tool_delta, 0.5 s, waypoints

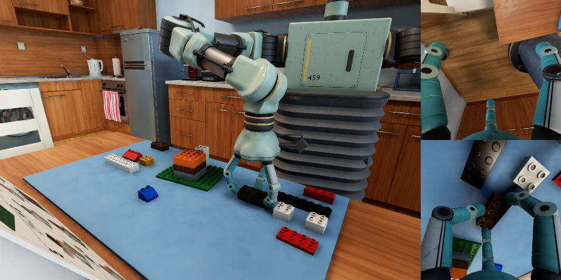R 99 271 458, 0 100 0, -60 0 -80, 47, tips 0 -18 141, 37 11 145, -36 11 145. L 527 41 288, 0 100 0, -94 0 34, 142, tips 0 82 147, 71 -41 147, -71 -41 147. Base. Camera 1050, 0 31 95, 100 0 0

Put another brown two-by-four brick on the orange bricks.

R496500472499499504485t500506497i465490485m536491486 L500500500500500500500 B500500500
